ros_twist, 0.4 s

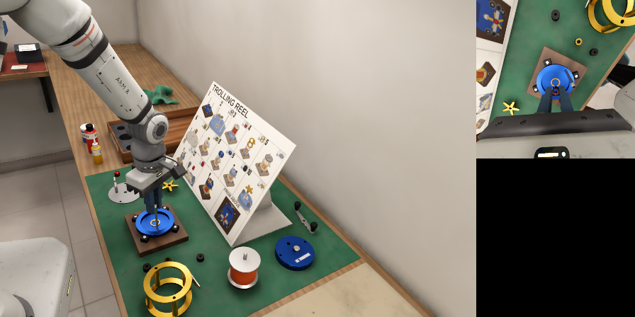R 347 271 887, 0 0 -100, -69 -73 1, 14. Base. Camera 365 -366 1450, 23 80 -55, 97 -23 7

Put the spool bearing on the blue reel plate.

twist: {linear: {x: -0.005, y: 0.003, z: -0.074}, angular: {x: 0.00, y: 0.00, z: 0.00}}
gripper: {position: 0.000}
cmd_vel: {linear: {x: 0.000, y: 0.000}, angular: {z: 0.000}}
